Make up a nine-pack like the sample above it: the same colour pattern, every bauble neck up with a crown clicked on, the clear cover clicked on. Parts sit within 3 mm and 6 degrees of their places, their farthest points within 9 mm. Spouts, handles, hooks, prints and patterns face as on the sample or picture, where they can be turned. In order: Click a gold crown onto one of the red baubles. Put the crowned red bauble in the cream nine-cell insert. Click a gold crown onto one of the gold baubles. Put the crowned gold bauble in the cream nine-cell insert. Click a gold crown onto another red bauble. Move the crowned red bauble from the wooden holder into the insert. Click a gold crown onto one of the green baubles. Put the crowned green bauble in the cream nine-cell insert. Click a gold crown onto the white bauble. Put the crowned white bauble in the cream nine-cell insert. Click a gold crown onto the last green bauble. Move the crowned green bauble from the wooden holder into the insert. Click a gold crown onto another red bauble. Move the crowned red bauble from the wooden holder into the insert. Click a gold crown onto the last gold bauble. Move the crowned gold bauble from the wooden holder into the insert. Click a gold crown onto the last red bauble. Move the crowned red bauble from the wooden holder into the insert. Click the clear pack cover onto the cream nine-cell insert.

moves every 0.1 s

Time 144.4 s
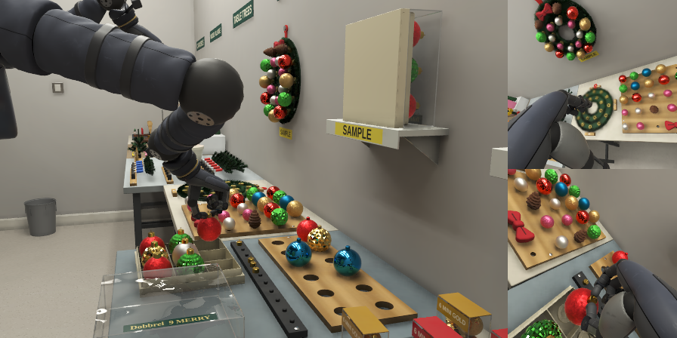C511 R475573497503600503576495565002t518534606i518558607m506543569r490541561l479540555e487499409 L427485570500600500428500430096t515512623i521394624m504394625r487393622l472396602e339470577

R500518499
R500516500501501501500
R500509500
hold
hold
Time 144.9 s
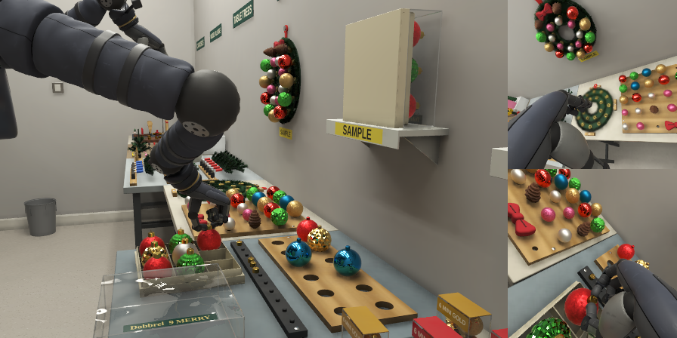C511 R475579497501600505577496563002t518534606i518558607m506543569r490541561l479540555e486502409 L427485570500600500428500430096t515512623i521394624m504394625r487393622l472396602e339470577

R500501499
R500502500
R500503500
hold
R499501500
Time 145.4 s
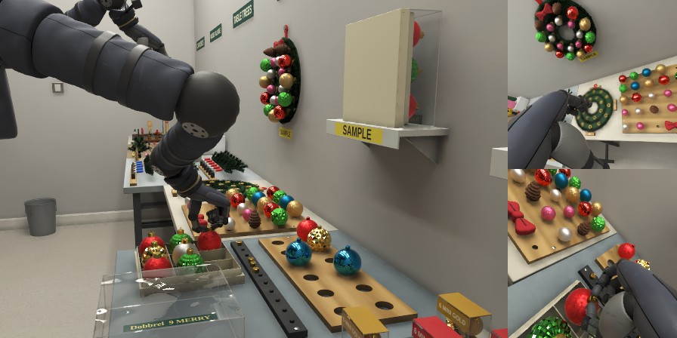C511 R475580497501600505578496563002t518534606i518558607m506543569r490541561l479540555e486503409 L427485570500600500428500430096t515512623i521394624m504394625r487393622l472396602e339470577

hold
R500500500
hold
Rt500501500
Rt500501500i500499500
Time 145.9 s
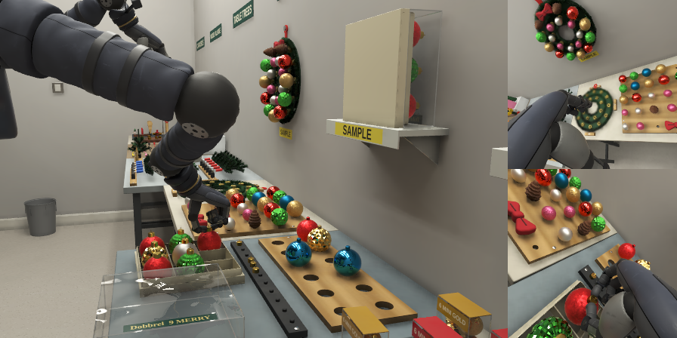C511 R475580497501600505577496563002t518534606i518558608m506543569r490541561l479540555e485503409 L427485570500600500428500430096t515512623i521394624m504394625r487393622l472396602e339470577

Rt500499500i500501500
Rt500498500i500502500
Rt500496500i500503499
Rt500496500i500504500
Rt500498500i499504500m500500502r500500501l500500501
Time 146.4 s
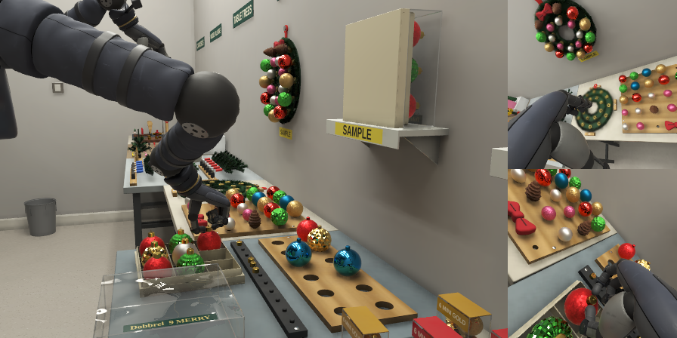C511 R475580497501600505577496563009t518529606i518563607m506543569r490541561l479540555e485503409 L427485570500600500428500430096t515512623i521394624m504394625r487393622l472396602e339470577

Rt500499500m500500503r500500502l500499502
Rm500500504r500499503l501499503
Ri500501500m500500503r500500502
Rm500500502r500500502l500500502
Rr500500502
Rm500500501l500500501
R500499500
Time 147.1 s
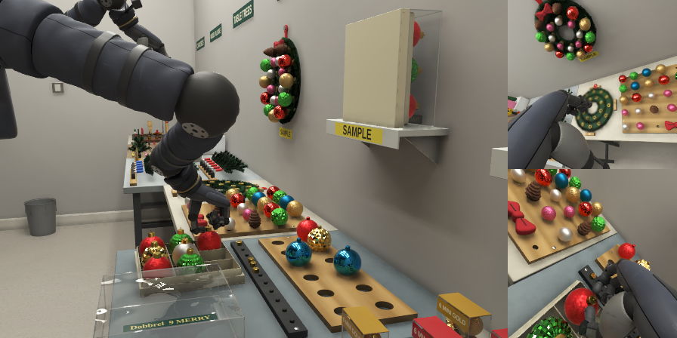C511 R475580497501600505577496563010t518529606i518565608m506543574r491540566l479539559e485503409 L427485570500600500428500430096t515512623i521394624m504394625r487393622l472396602e339470577

R500492500
R501484500
R508481505500495500500
R516483510499490500500e506482499
R520490513499487500500e506481501
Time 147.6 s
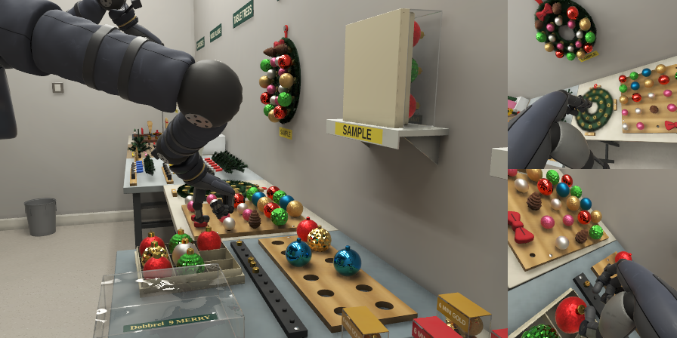C511 R478573499501600504573496569010t518529606i518565608m506543574r491540566l479539559e487498408 L427485570500600500428500430096t515512623i521394624m504394625r487393622l472396602e339470577

R520497513498485500500e504486502
R520500513498484500500e503489503
R519501512498484500500e503489506
R518505511499484500500
R516511511499484500500
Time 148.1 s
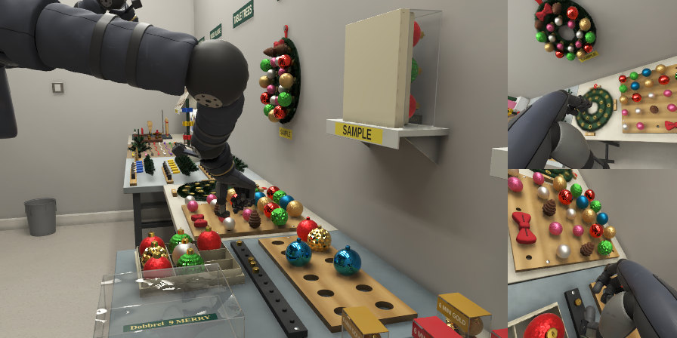C511 R488573505500600501553499585010t518529606i518565608m506543574r491540566l479539559e489492411 L427485570500600500428500430096t515512623i521394624m504394625r487393622l472396602e339470577

R512522508499487500500
R507530504499491500500
R502528501500495500500
R500521500
R499511500
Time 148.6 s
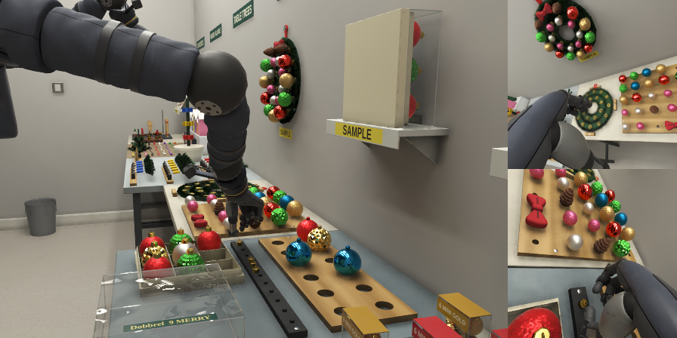C511 R492586508500600500536500593010t518529606i518565608m506543574r491540566l479539559e488496417 L427485570500600500428500430096t515512623i521394624m504394625r487393622l472396602e339470577

hold
hold
hold
R501506499500505500500
R501512500500509500500
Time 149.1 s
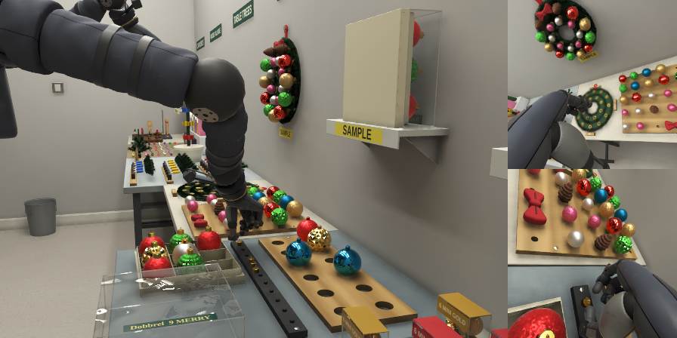C511 R492589508500600500541500591010t518529606i518565608m506543574r491540566l479539559e487498417 L427485570500600500428500430096t515512623i521394624m504394625r487393622l472396602e339470577

R501514500500507500500
R501512500
R500507500
hold
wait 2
Rt500505500i501495500
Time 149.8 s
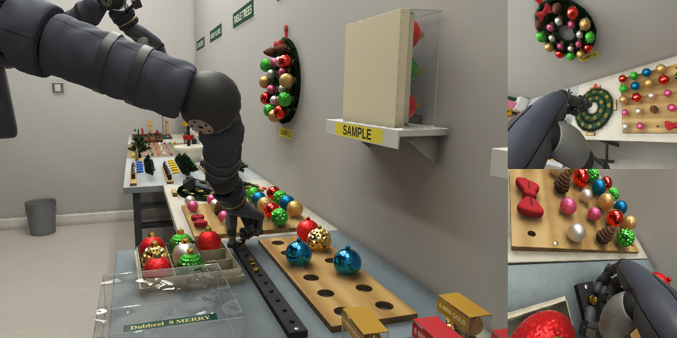C511 R492593508500600500545500589010t518529606i518565608m506543574r491540566l479539559e486502418 L427485570500600500428500430096t515512623i521394624m504394625r487393622l472396602e339470577

hold
Ri500495500
Ri500495500
Rt500499500i499500500
Rt500499499i500499499m500500499r499500499l500500499
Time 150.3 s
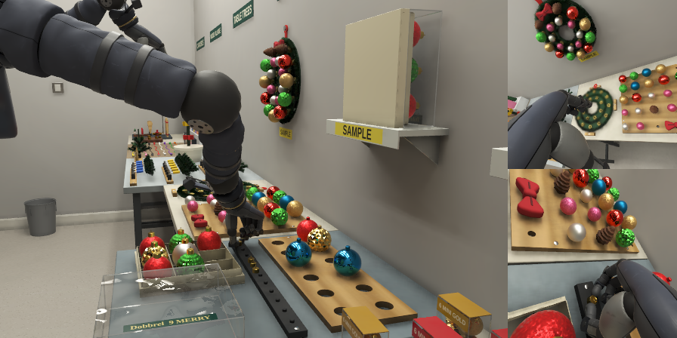C511 R492593508500600500545500589004t518533607i518560608m506543574r491540566l479539559e486502418 L427485570500600500428500430096t515512623i521394624m504394625r487393622l472396602e339470577

R500497500m500500497r499500497l500500498e502495502
R501490500t500502499i501497499r500500497l500500497
R510484499500502500500m500500497r500500497
R523484495500504500500m500500497r500501498l500501498
R535485493500506500500r500501498
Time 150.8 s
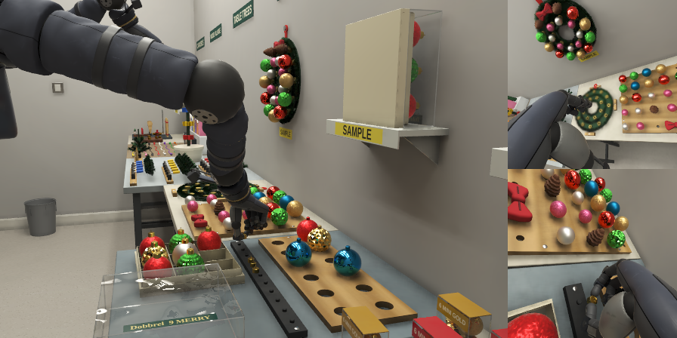C511 R497588507500600500547500588003t518533606i519559607m506543570r490540562l478539556e487498417 L427485570500600500428500430096t515512623i521394624m504394625r487393622l472396602e339470577

R542486492500509500500i500497499
R545486492500511500500m500501499
R545486492500511500500e503489502
R545486492500511500500e503488505
R546486492500511500500
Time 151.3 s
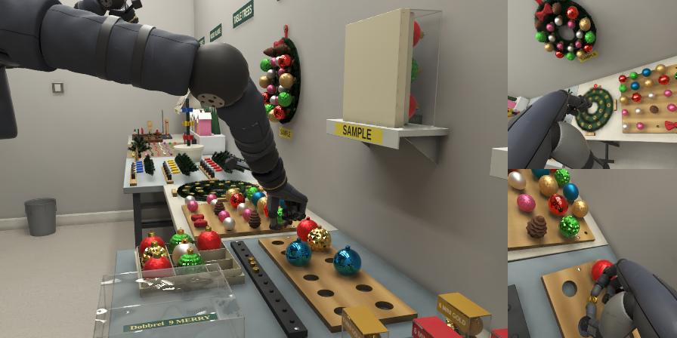C511 R521580503500600500563500578003t518533606i518559608m506544568r490541561l478540555e489491417 L427485570500600500428500430096t515512623i521394624m504394625r487393622l472396602e339470577

R544487492499510500500
R541488493500508500500
R532492495500506499500
R520499497
R510503498
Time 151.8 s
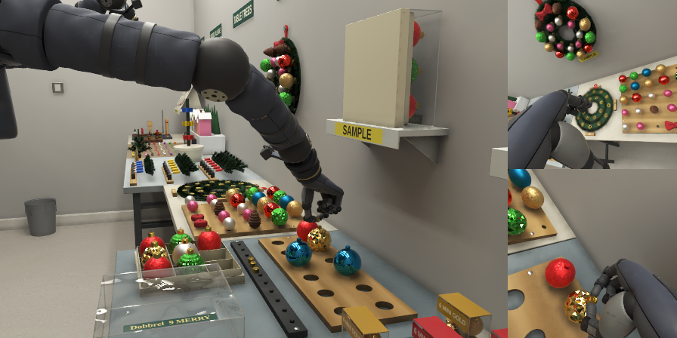C511 R539575501500600500572500569003t518533606i518559608m506544568r490541561l478540555e489490420 L427485570500600500428500430096t515512623i521394624m504394625r487393622l472396602e339470577

R504503499
R501502500
hold
hold
hold
R500503501
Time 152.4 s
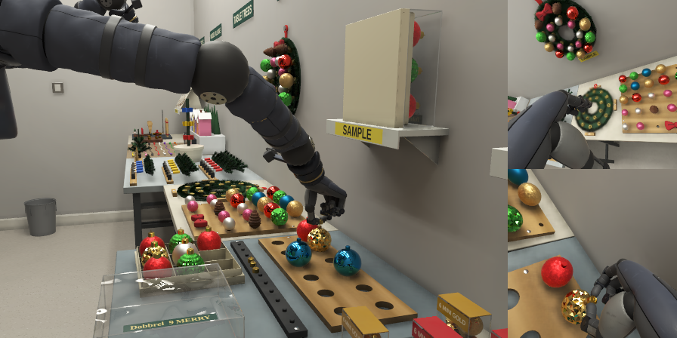C511 R541577500500600500572500569003t518533606i518559608m506544568r490541561l478540555e489491421 L427485570500600500428500430096t515512623i521394624m504394625r487393622l472396602e339470577

R501506502
R500507502
R500506500
R500503500
hold
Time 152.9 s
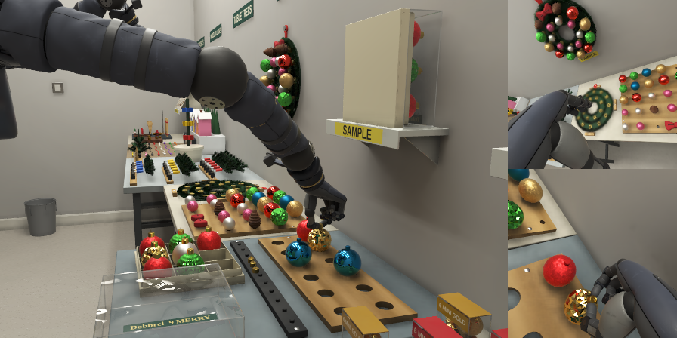C511 R541579501500600500572500569003t518533606i518558608m506544568r490541561l478540555e488493423 L427485570500600500428500430096t515512623i521394624m504394625r487393622l472396602e339470577

hold
hold
Ri500499500
Ri500499500
Rt500498500i500502500
Rt500496501i500503500
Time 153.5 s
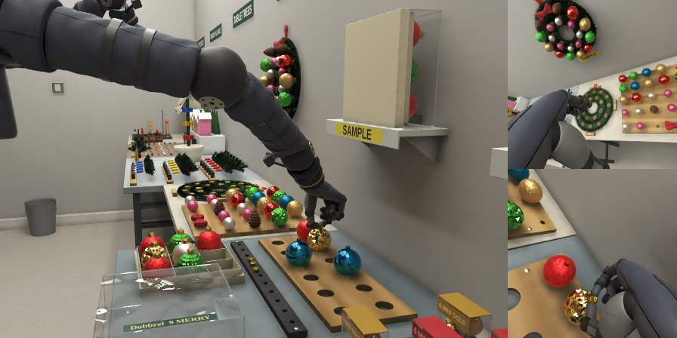C511 R541579501500600500572500569004t518532606i518560608m506544568r490541561l478540555e488493423 L427485570500600500428500430096t515512623i521394624m504394625r487393622l472396602e339470577

hold
Rt500499500i500502500m500500501r500500501
R500497500m500500503r500500502l500500502
R500492500m500499504
R500488499m500500504r500500502
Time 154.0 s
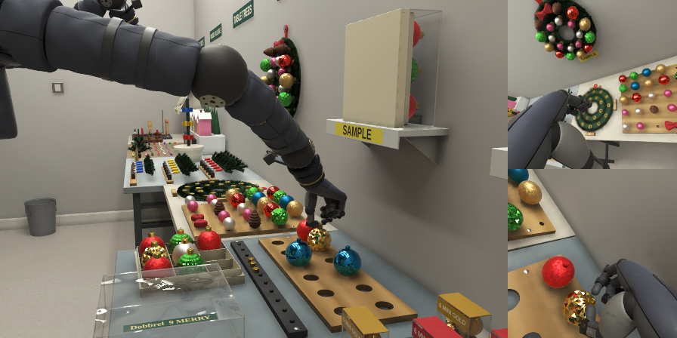C511 R541578501500600500572500569007t518530606i518562608m506543571r490541563l478540557e488492422 L427485570500600500428500430096t515512623i521394624m504394625r487393622l472396602e339470577

R499488498m500500503r500500502l500500502
R499491497500506501500r500500502e502491497
R499496499500517501500m500500501r500500502
R500499500500525500500l501499501
R500500501500529499500r500499501
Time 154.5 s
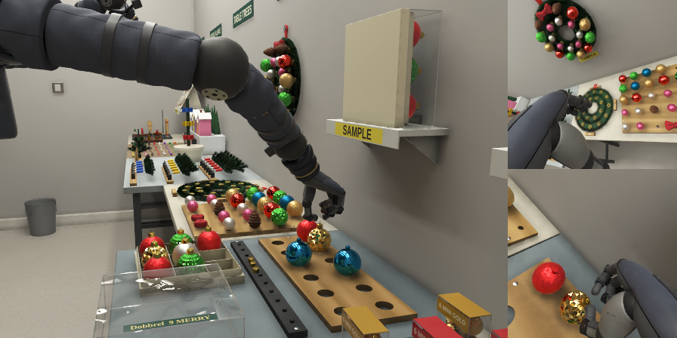C511 R541575500499600500585500552007t518531606i518562608m506544574r490541566l478540559e489490422 L427485570500600500428500430096t515512623i521394624m504394625r487393622l472396602e339470577

R500500501500530500500
R500500500500529500500
R500500500499522500500e497500518
hold
R500499500500502500500
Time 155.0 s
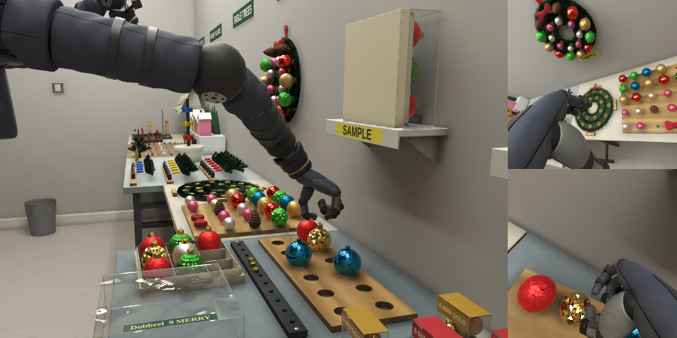C511 R541575500500600500599500513007t518531606i518562608m506544574r490540566l479539559e488491430 L427485570500600500428500430096t515512623i521394624m504394625r487393622l472396602e339470577

hold
hold
Rt500505500i500495500
hold
Ri500495500
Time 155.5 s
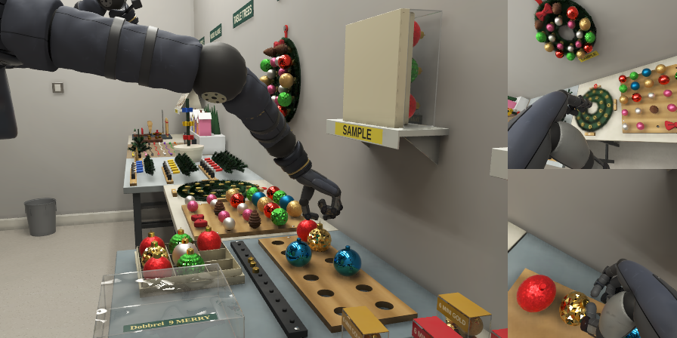C511 R541574500500600500599500513001t518535606i518558608m506544574r490540566l479539559e488491430 L427485570500600500428500430096t515512623i521394624m504394625r487393622l472396602e339470577

Ri501495500
Rt500501500i501495500
Rt500502500i501495499
Rt500503500
Rt500503500i500498500
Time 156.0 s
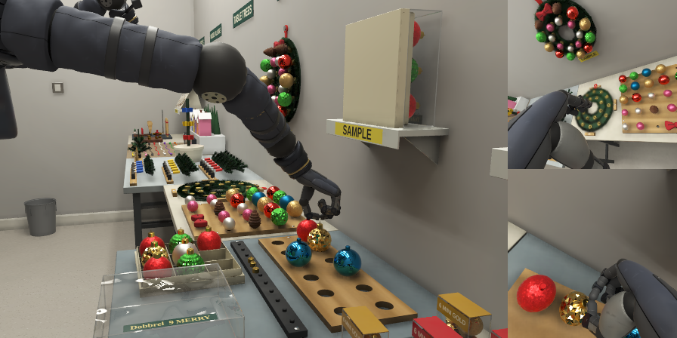C511 R541574500500600500599500513000t518538606i519552607m506544574r490540566l479539559e488491430 L427485570500600500428500430096t515512623i521394624m504394625r487393622l472396602e339470577

R500502500t500504500
R501506500t500504500
R501509501t500504500
R500511500t500501499i500497498
R499515499t501504498i501493496m500500498r500501498l500500498
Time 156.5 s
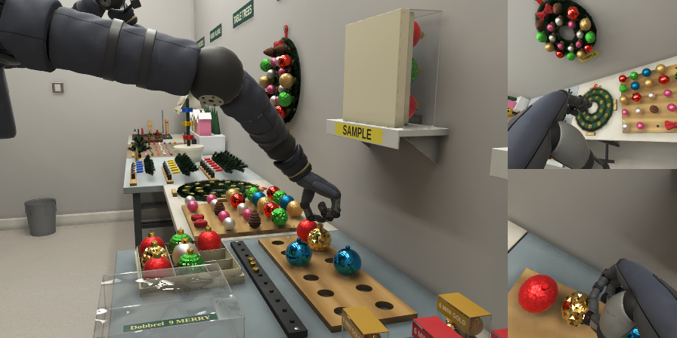C511 R541576501500600501599500513000t517541604i519552608m507544574r490540566l479539559e487492431 L426485570500600500428500430096t515512623i521394624m504394625r487393622l472396602e339470577

R500519498t501508496i502490494m500500497r500500497
R500519499m500500497r500500497l501500497
R500518499t502507498m500500497r500500497
Rm500500497r500500497l501501498
Rm500500497r500500497l500500498
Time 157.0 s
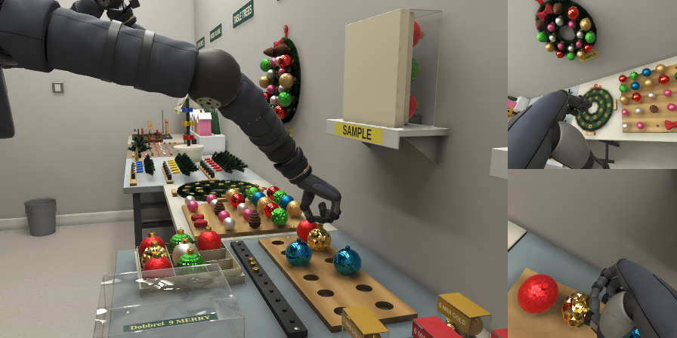C511 R541577501501600501599499513000t517541602i520552606m507544569r490540561l479540555e487494431 L426485569500600500428500430096t515512623i521394624m504394625r487393622l472396602e339470577

Rt502508499i502490495m500500497r500500497l500500498
R499512499t502506500i501492496m500500499r500500499
R499505499t501499502i500501499m500500502r500500502l500500502
R500499499t501490504i499511501l500500503
R500494499t500488503i498514501m500500506r499501504
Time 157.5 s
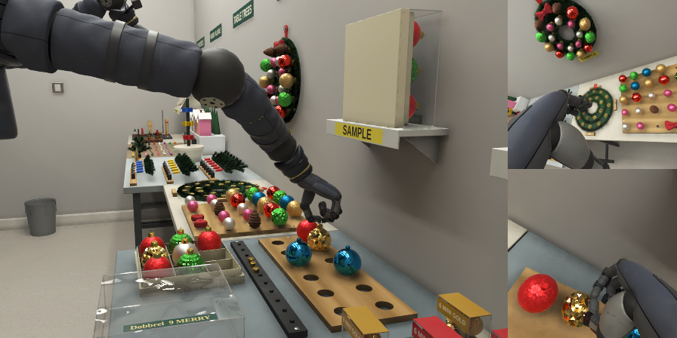C511 R541577501500600500599500513000t518537604i519558606m507544569r490540562l479539556e487493430 L427485570500600500428500430096t515512623i521394624m504394625r487393622l472396602e339470577

R499492500t500486504i498512502m500500502r499501503l500500502
R498494500t500490502m500500504r500501503l500500502
Rt500497501r500500502
R501499500t500501500l500500502
hold
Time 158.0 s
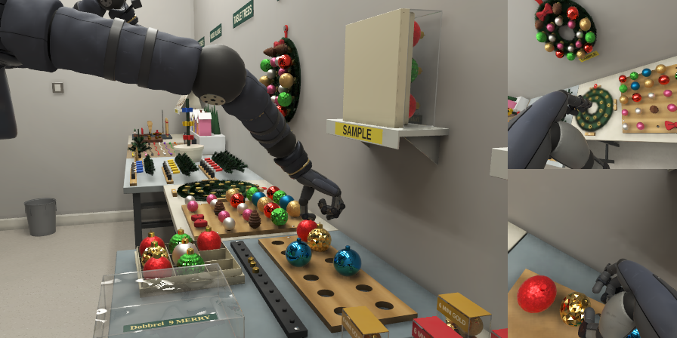C511 R541575501500600500599500513013t518527607i517566608m507544574r490541565l478539559e487492430 L427485570500600500428500430096t515512623i521394624m504394625r487393622l472396602e339470577

hold
Rl501500500
R499500500500497500500
R499502501500492500500
R499504501500488500500
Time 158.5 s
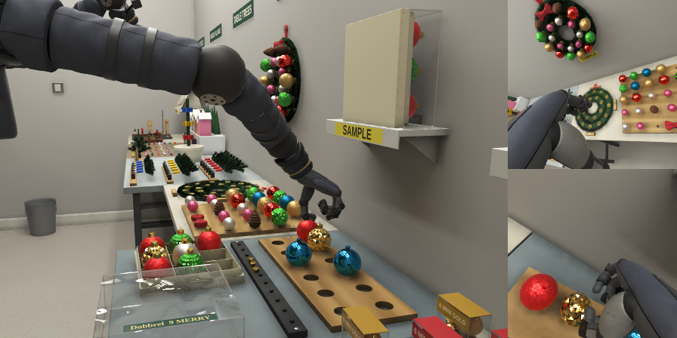C511 R541575501500600500598500520012t518528607i517566608m507544574r490541566l479539560e488492429 L427485570500600500428500430096t515512623i521394624m504394625r487393622l472396602e339470577

R499504501500486500500
R499504500500487500500e502498496
R499506500500490500500
R500507501500494500500
R500510500
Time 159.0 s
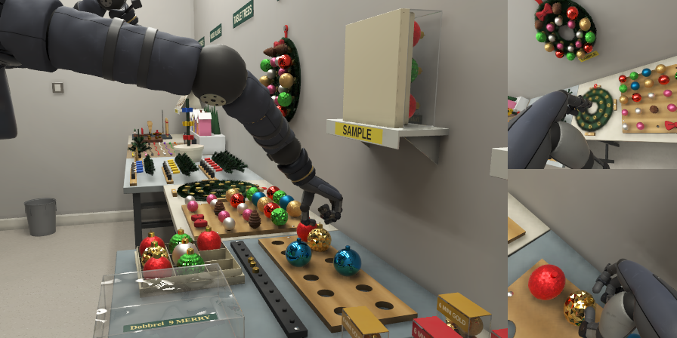C511 R541578501500600500593500537012t518528607i517566608m507544574r490541566l479539560e488492427 L427485570500600500428500430096t515512623i521394624m504394625r487393622l472396602e339470577

R500508500
hold
R500500500
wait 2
Rt500505500i501495500
hold
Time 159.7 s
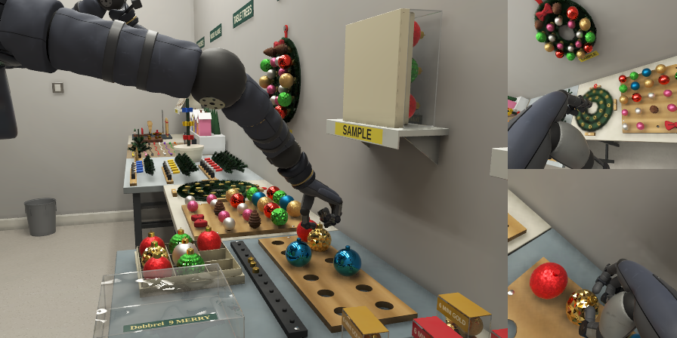C511 R541580501500600500593500537008t518530607i518564608m507544574r490541566l479539560e487493427 L427485570500600500428500430096t515512623i521394624m504394625r487393622l472396602e339470577

Ri500495500
Ri500495500
Rt500501500i500495500
Rt500502500i501495500
Rt500499499i500499499
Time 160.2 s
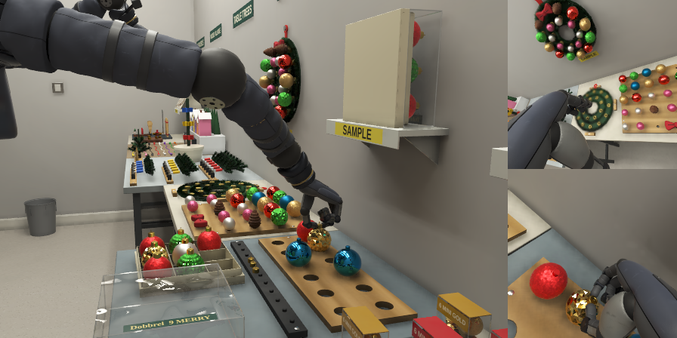C511 R541580501500600500593500537003t517533607i518558609m507544574r490541566l479539560e487493427 L427485570500600500428500430096t515512623i521394624m504394625r487393622l472396602e339470577

Rt500501498i500498498m500500498r500500498l500500498
R499497499i500499498m500500497r500500497
R499490499500499500500t500503499i500497499m500500497l500500497
R491487497m500500497r500500497
R476489493501497499500m500500497r500501498l500501498
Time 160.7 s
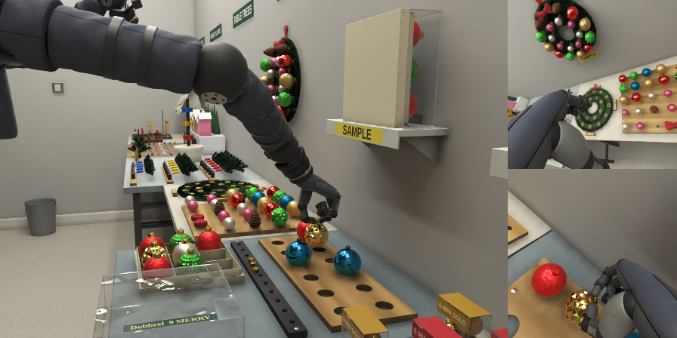C511 R538576500500600500592500539002t517533606i518558608m507544570r490541562l479539556e488491425 L427485570500600500428500430096t515512623i521394624m504394625r487393622l472396602e339470577

R463491489501495499500
R456492486501494500500e503490470
R453494485500493500500
R452496484500491499500
R452496485501491499500
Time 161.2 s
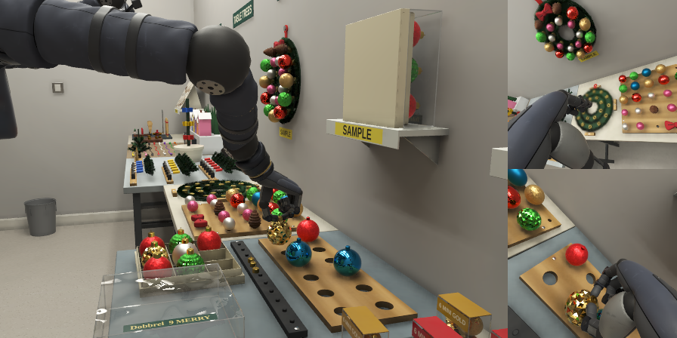C511 R514573492502600501586497551002t517534606i518558608m507544568r490541561l478540555e490487409 L427485570500600500428500430096t515512623i521394624m504394625r487393622l472396602e339470577

R453495485501491500500e498496476
R452495485500491500500
R452496485500491500500
R454497485500492500500
R457497486501494500500
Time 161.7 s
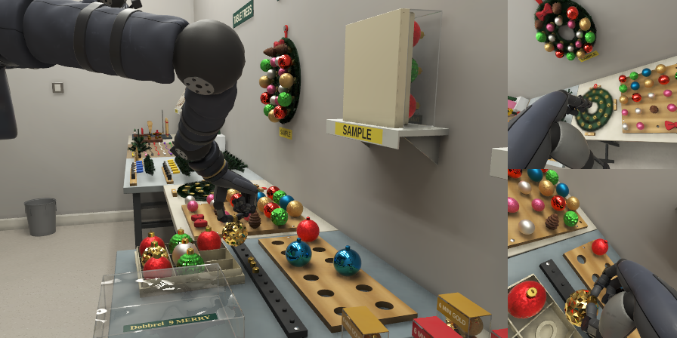C511 R489570484503600503577496563002t517534606i518558608m507544568r490541561l478540555e488487397 L427485570500600500428500430096t515512623i521394624m504394625r487393622l472396602e339470577

R465500489501496500500e498501495
R478504494500498500500e500501500
R490505498e500503501
R497504499
R499502500
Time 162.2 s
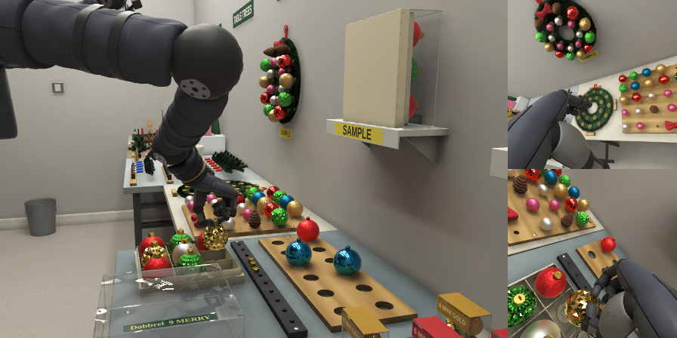C511 R481572481503600503576495565002t517534606i518558608m507544568r490541561l478540555e487489395 L427485570500600500428500430096t515512623i521394624m504394625r487393622l472396602e339470577

hold
hold
hold
R500508500503501501500
R500515499506503501500
R500518499505503501500
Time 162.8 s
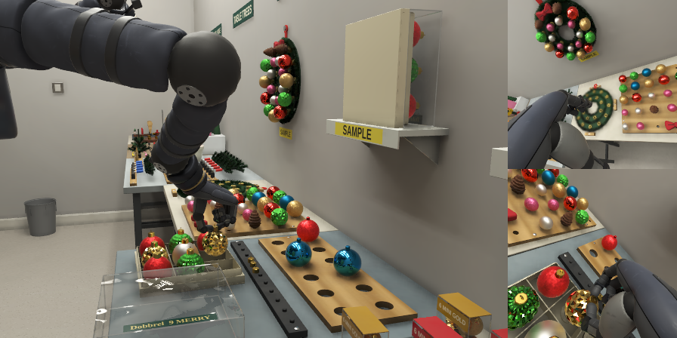C511 R480576481502600508577493563002t517534606i518558608m507544568r490541561l478540555e487491395 L427485570500600500428500430096t515512623i521394624m504394625r487393622l472396602e339470577

R499516500503501500500
R500510500
hold
hold
hold
R499501499501500501500t501501500r500500499
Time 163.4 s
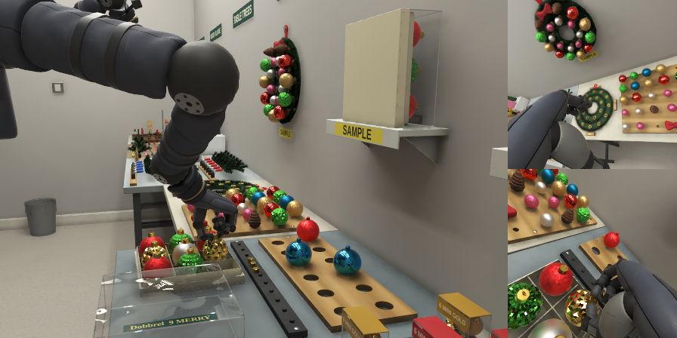C511 R480579481502599510578492563002t517534606i518558608m507544568r490541561l478540555e486494395 L427485570500600500428500430096t515512623i521394624m504394625r487393622l472396602e339470577

hold
R500502500
R500502500
hold
hold
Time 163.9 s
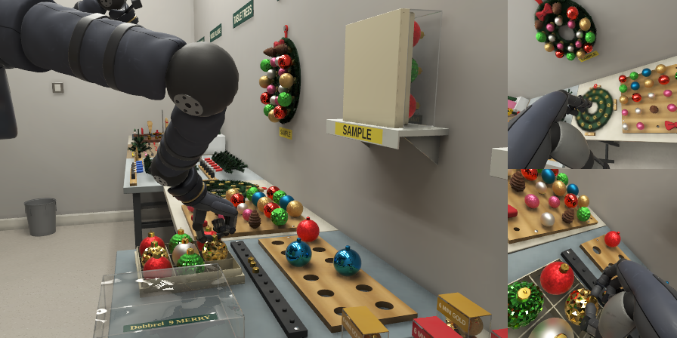C511 R480580481501599511578492563002t518533607i518558608m507544568r490541560l478540555e486494395 L427485570500600500428500430096t515512623i521394624m504394625r487393622l472396602e339470577

hold
Rt500501500i500499500
Rt500499500i500501500
Rt500498500i500502500
Rt500496501i500503500
Rt500495500i499504499
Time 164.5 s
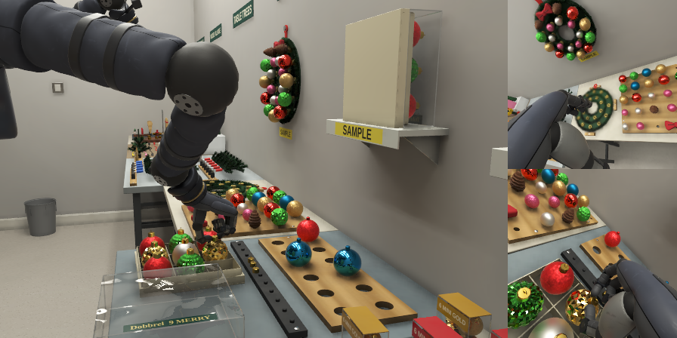C511 R480580481501599511578492562007t518530607i518561608m507544568r490541560l478540555e486494395 L427485570500600500428500430096t515512623i521394624m504394625r487393622l472396602e339470577

Rt499497500i499505500m500500503r500500502l500500502
Rt499500499m500500504l501499503
Ri500502500m500500504r500500503
Rm499500503l500499502
Rr500500502
Rr500500502l500500501
hold
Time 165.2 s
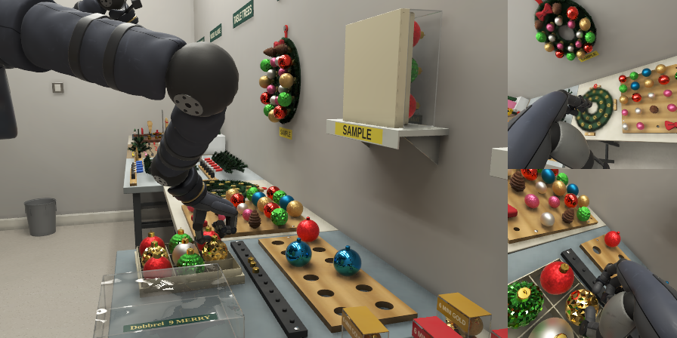C511 R480580481501599511578492563010t517529606i518565608m506543574r490541565l478539559e486494395 L427485570500600500428500430096t515512623i521394624m504394625r487393622l472396602e339470577

Rt500504500i500496500r500499501
R500500499500498500500t500505500i500495500r500499501
R500500498500496500500i500495500
Ri501495500
Rt500501500i501495500
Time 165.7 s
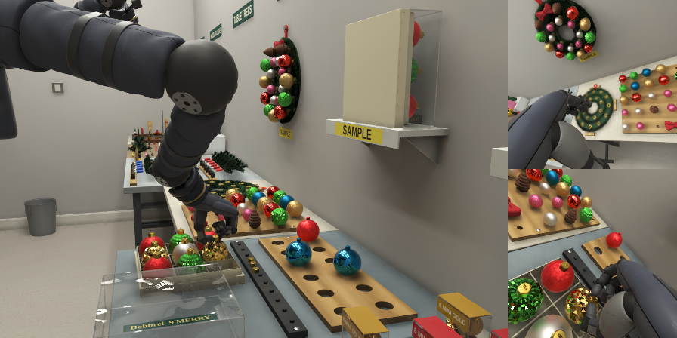C511 R480580481501599511575492565003t517533607i518560609m506543574r490540566l479539559e486494394 L427485570500600500428500430096t515512623i521394624m504394625r487393622l472396602e339470577

R499500500500499500500t500497500i500499499
Rt500500499i500499498m500500499r500500498l500500499
R500499500m500500497r500500497l500500498
Rt500502499i500497499r500500497l501500497
R500498500m500500497r500500497
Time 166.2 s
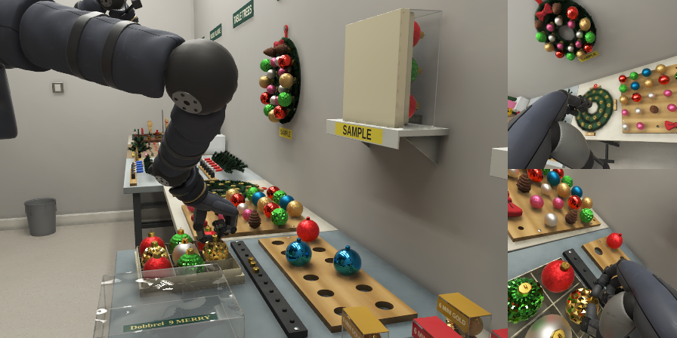C511 R480580481501599511575492566003t517533606i518558607m506543571r490540563l479539557e486494393 L427485570500600500428500430096t515512623i521394624m504394625r487393622l472396602e339470577

Rm500500497r500501498l500501498
hold
Rr500501499
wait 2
R500500502496502501500
R500500504492504501500
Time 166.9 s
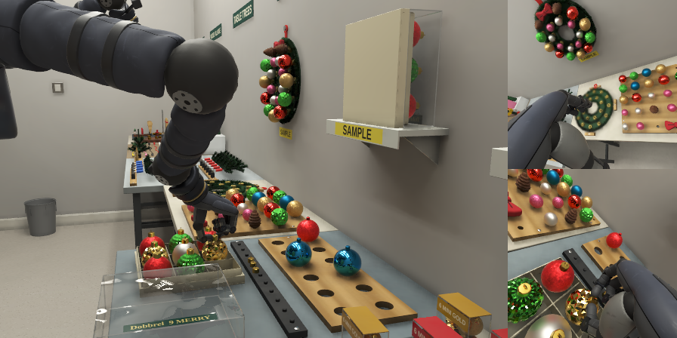C511 R480580481500600509576494565003t517533606i518558608m506543568r490541561l478540555e486493394 L427485570500600500428500430096t515512623i521394624m504394625r487393622l472396602e339470577

R500501504
R500502502
R500501500499500500500
R500500499
hold
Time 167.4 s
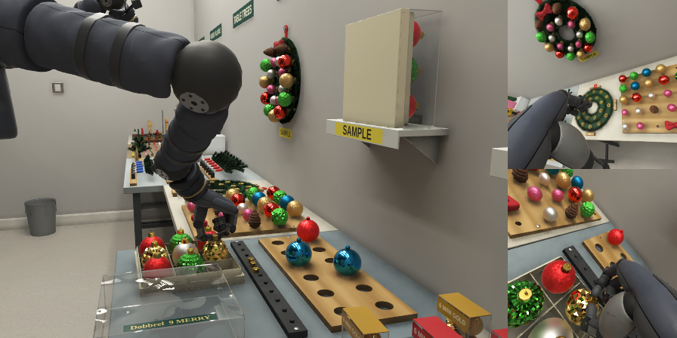C511 R480580482500600503577498564003t517533606i518558608m506543568r490541561l478540555e487494398 L427485570500600500428500430096t515512623i521394624m504394625r487393622l472396602e339470577

hold
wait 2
Ri500499500
Rt500499500i500501500
Rt500497500i500502500
Rt500496500i500504499
